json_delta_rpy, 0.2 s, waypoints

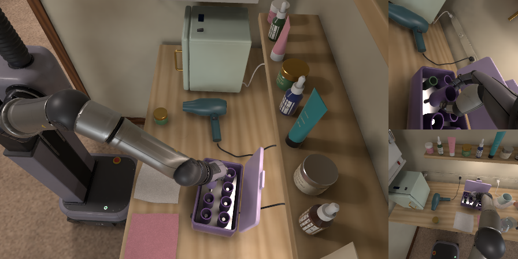R 621 -228 939, 0 0 -100, 84 55 0, 31, tips 13 17 104, 20 61 105, 5 60 105, -8 36 47. Camera 574 -549 1693, -2 55 -84, 100 5 1

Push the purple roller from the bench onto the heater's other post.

{"arm": {"position": {"x": -0.2, "y": 0.3, "z": -21.9}, "grip": 0.19, "thumb": {"thumb_x": 1.4, "thumb_y": 13.7, "thumb_z": -3.0}, "index": {"index_x": -0.9, "index_y": -7.3, "index_z": -1.3}, "middle": {"middle_x": 0.9, "middle_y": -5.6, "middle_z": -2.2}, "ring": {"ring_x": 0.0, "ring_y": -0.4, "ring_z": 0.0}}}
